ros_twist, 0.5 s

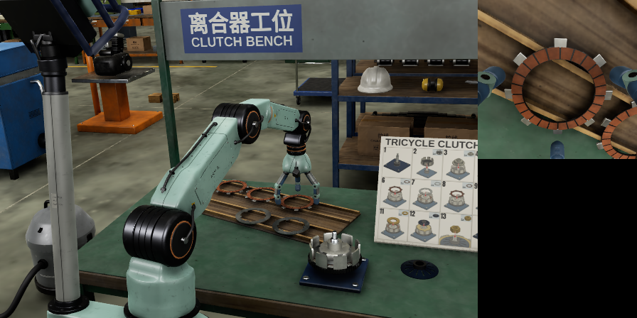R 632 -119 37, 0 1 -100, 28 96 1, 121, tips 0 -68 147, 59 34 147, -59 34 147. Base. Camera -947 -559 772, 87 35 -34, 35 -93 -7

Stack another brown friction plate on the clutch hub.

twist: {linear: {x: -0.001, y: 0.002, z: -0.024}, angular: {x: 0.00, y: 0.01, z: -0.05}}
gripper: {position: 0.119}
thumb: {thumb_x: 0.000, thumb_y: 0.007, thumb_z: 0.000}
index: {index_x: -0.004, index_y: -0.002, index_z: 0.000}
middle: {middle_x: 0.004, middle_y: -0.002, middle_z: 0.000}
cmd_vel: {linear: {x: 0.000, y: 0.000}, angular: {z: 0.000}}
